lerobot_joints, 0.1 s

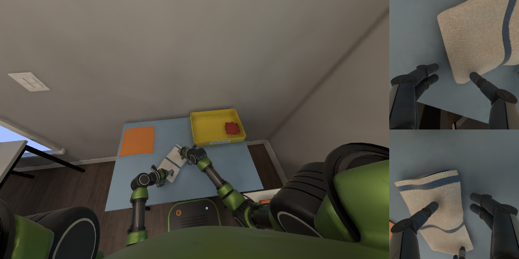R joints -28 -8 97 17 -41 158, 451 8 821, 13 12 -98, -72 -67 -18, 59, tips 0 -39 145, 12 37 146, -12 37 146. L joints 3 -28 113 47 -66 105, 329 141 818, 8 -13 -99, 50 -85 16, 58, tips 0 38 145, 12 -37 147, -12 -37 146. Torso joints 704. Base. Head -8 56. Camera 102 -9 1698, 55 -8 -83, -14 -99 0
{"right_j1.pos": -28.0, "right_j2.pos": -7.7, "right_j3.pos": 97.2, "right_j4.pos": 17.3, "right_j5.pos": -41.4, "right_j6.pos": 157.5, "right_grip.pos": 47, "right_thumb_x.pos": 0.0, "right_thumb_y.pos": -38.5, "right_thumb_z.pos": 145.2, "right_index_x.pos": 11.5, "right_index_y.pos": 37.4, "right_index_z.pos": 146.5, "right_middle_x.pos": -11.5, "right_middle_y.pos": 37.2, "right_middle_z.pos": 146.2, "left_j1.pos": 3.0, "left_j2.pos": -28.0, "left_j3.pos": 112.6, "left_j4.pos": 47.2, "left_j5.pos": -65.6, "left_j6.pos": 104.6, "left_grip.pos": 46, "left_thumb_x.pos": 0.0, "left_thumb_y.pos": 38.2, "left_thumb_z.pos": 145.2, "left_index_x.pos": 11.5, "left_index_y.pos": -37.0, "left_index_z.pos": 146.6, "left_middle_x.pos": -11.5, "left_middle_y.pos": -37.2, "left_middle_z.pos": 146.4, "t1.pos": 704.2, "forward.pos": 0.0, "left.pos": 0.0, "turn_left.pos": 0.0, "pan.pos": -7.9, "tilt.pos": 56.0}

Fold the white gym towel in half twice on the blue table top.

{"right_j1.pos": -27.9, "right_j2.pos": -8.1, "right_j3.pos": 97.6, "right_j4.pos": 17.4, "right_j5.pos": -41.4, "right_j6.pos": 157.4, "right_grip.pos": 47, "right_thumb_x.pos": 0.0, "right_thumb_y.pos": -39.5, "right_thumb_z.pos": 145.4, "right_index_x.pos": 11.5, "right_index_y.pos": 37.5, "right_index_z.pos": 146.4, "right_middle_x.pos": -11.5, "right_middle_y.pos": 37.7, "right_middle_z.pos": 146.1, "left_j1.pos": 3.5, "left_j2.pos": -28.1, "left_j3.pos": 112.7, "left_j4.pos": 47.3, "left_j5.pos": -66.0, "left_j6.pos": 104.2, "left_grip.pos": 46, "left_thumb_x.pos": 0.0, "left_thumb_y.pos": 38.9, "left_thumb_z.pos": 145.5, "left_index_x.pos": 11.5, "left_index_y.pos": -37.5, "left_index_z.pos": 146.4, "left_middle_x.pos": -11.5, "left_middle_y.pos": -37.5, "left_middle_z.pos": 146.2, "t1.pos": 704.2, "forward.pos": 0.1, "left.pos": -0.1, "turn_left.pos": 0.0, "pan.pos": -8.0, "tilt.pos": 56.0}
